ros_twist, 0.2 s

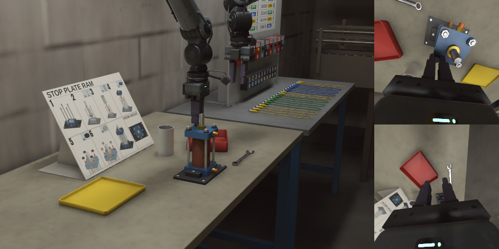R 304 -312 255, 0 0 -100, -100 1 0, 30. L 333 -32 169, 0 0 -100, -9 100 0, 13. Base. Camera -311 1336 564, 43 -86 -26, -89 -45 1

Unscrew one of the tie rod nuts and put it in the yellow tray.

right_twist: {linear: {x: 0.000, y: 0.000, z: 0.000}, angular: {x: 0.00, y: 0.00, z: 0.00}}
right_gripper: {position: 0.030}
left_twist: {linear: {x: 0.000, y: 0.000, z: 0.000}, angular: {x: 0.00, y: 0.00, z: 0.06}}
left_gripper: {position: 0.008}
cmd_vel: {linear: {x: 0.000, y: 0.000}, angular: {z: 0.00}}
